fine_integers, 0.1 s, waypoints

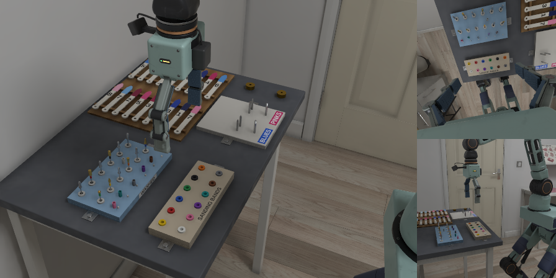R 490 -45 184, -1 0 -100, -8 -100 0, 138. Base. Camera 272 603 686, 19 -77 -61, -96 -26 2
48985,-4513,18406,-31386,1185,145,13800,0,0,0

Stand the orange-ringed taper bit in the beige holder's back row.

50789,-5257,16524,-31378,1489,-113,13800,25,-1,0
